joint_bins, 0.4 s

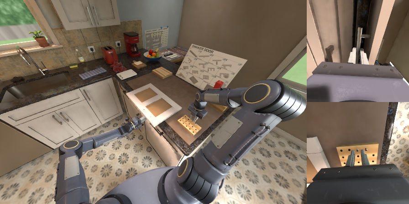R joints 49 19 19 104 -31 51 58, 369 -448 984, 0 -1 -100, -95 -31 0, 18. L joints 22 97 44 76 61 31 -73, 562 -150 894, 29 -96 1, 0 1 100, 11. Torso joints 580. Base. Head -19 45. Camera 50 -29 1597, 67 -23 -71, -33 -94 0

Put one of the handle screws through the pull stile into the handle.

128 133 126 129 127 122 131 42 128 128 128 128 128 128 128 0 128 128 128 128 128 128
